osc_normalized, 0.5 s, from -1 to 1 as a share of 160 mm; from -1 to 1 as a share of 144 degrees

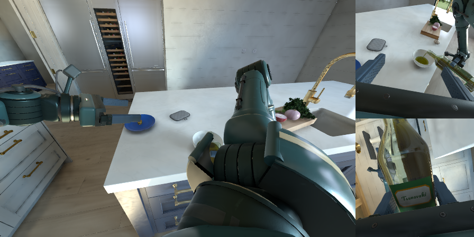R 135 -362 122, 87 48 -1, -2 0 -100, 62. L 391 -254 294, -31 -89 -33, -95 33 0, 110. Camera 81 -73 472, 48 -69 -54, -82 -57 0

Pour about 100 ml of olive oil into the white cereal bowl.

[0.004, -0.007, -0.007, -0.018, -0.012, 0.000, 0.06, 0.000, 0.000, 0.000, 0.000, 0.000, 0.000, -1.00]
